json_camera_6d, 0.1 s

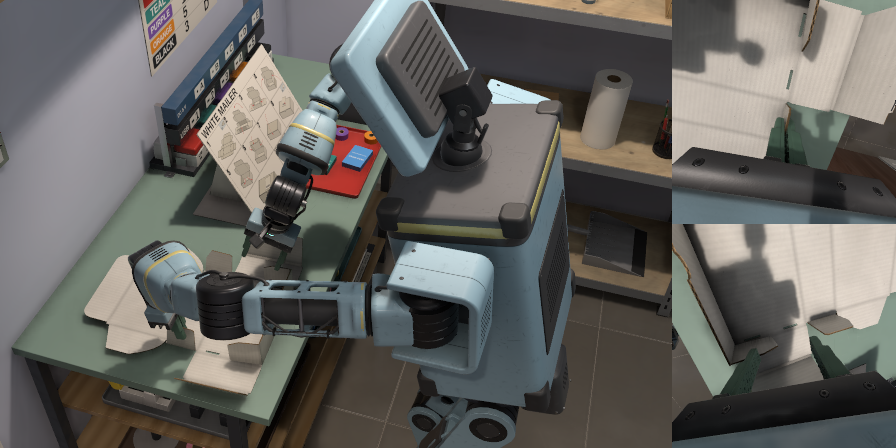R -167 76 1908, -30 65 70, -92 -39 -4, 69. L -329 229 1791, 16 73 66, -26 68 -69, 2. Base. Camera 1447, 1 -73 -68
{"right": {"position": [-0.167, 0.076, 1.908], "rotation": [-0.248, 0.655, -0.714, -0.921, -0.389, -0.036], "gripper": 0.069}, "left": {"position": [-0.329, 0.229, 1.791], "rotation": [0.952, 0.062, -0.300, -0.261, 0.677, -0.688], "gripper": 0.002}, "base": [0.000, 0.000, 0.000]}

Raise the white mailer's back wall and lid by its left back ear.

{"right": {"position": [-0.165, 0.081, 1.913], "rotation": [-0.250, 0.655, -0.713, -0.920, -0.390, -0.036], "gripper": 0.070}, "left": {"position": [-0.322, 0.230, 1.788], "rotation": [0.964, 0.170, -0.204, -0.265, 0.672, -0.691], "gripper": 0.004}, "base": [0.000, 0.000, 0.000]}
